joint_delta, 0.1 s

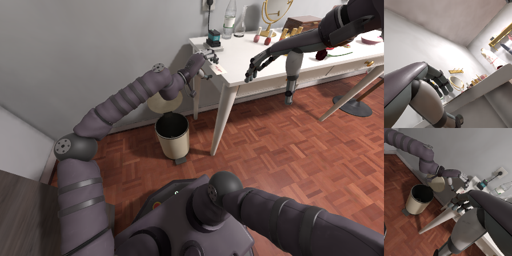R joints 15 -48 3 101 -6 86 -21, 179 -404 839, 0 0 -100, 100 0 0, 114, tips 15 -24 137, 21 109 141, 4 109 141, -13 110 136, -28 111 118. L joints -9 74 80 78 13 -1 -87, 473 -458 765, 9 -92 -38, -5 38 -92, 49, tips 15 -1 140, 21 -66 140, 4 -66 140, -12 -67 136, -27 -67 121. Torso joints 22. Camera 34 -43 1060, 52 -35 -78, -56 -83 0

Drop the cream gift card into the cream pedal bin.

L500500500500500500500496t499500500i500504500m500505500r500505500l499505500
